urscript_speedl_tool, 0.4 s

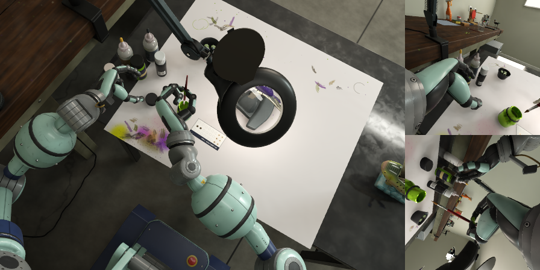R -3 762 366, 47 9 88, -88 -6 48, 0, tips 18 36 107, 19 52 109, 7 45 64, -10 42 57. L -137 860 408, 68 71 17, 25 0 -97, 57, tips 15 -11 124, 24 -83 125, 6 -83 125, -10 -40 66. Camera 973, 5 95 30, 100 -5 0

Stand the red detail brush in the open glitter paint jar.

speedl(in_tool([0.000, 0.021, 0.010, 0.00, -0.10, 0.02]), a=5) # right
rq_move(254) # right
set_thumb([0.000, 0.000, 0.000]) # right
set_index([0.000, 0.000, 0.000]) # right
set_middle([0.000, 0.000, 0.000]) # right
set_ring([0.000, 0.000, 0.000]) # right
speedl(in_tool([0.000, 0.000, 0.000, 0.00, 0.00, 0.00]), a=5) # left
rq_move(102) # left
set_thumb([0.000, 0.000, 0.000]) # left
set_index([0.000, 0.000, 0.000]) # left
set_middle([0.000, 0.000, 0.000]) # left
set_ring([0.000, 0.000, 0.000]) # left
